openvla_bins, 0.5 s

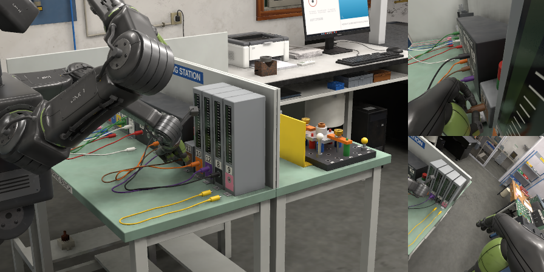R -143 -145 1318, 3 95 31, 85 -19 50, 96, tips 15 -12 123, 21 106 124, 4 106 125, -13 107 122, -28 104 102. L -61 79 1924, 45 70 55, 56 26 -79, 1, tips 16 -36 106, 18 -59 108, 7 -45 63, -11 -43 56, -22 -42 51. Base. Camera 710, -3 -95 -31

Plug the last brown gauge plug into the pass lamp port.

127 128 127 128 128 128 255 128 128 128 128 128 128 128 128 128 128 128 128 128 128 128 129 127 129 128 127 128 1 128 128 128 128 128 128 128 128 128 128 128 128 128 128 128 128 128 128
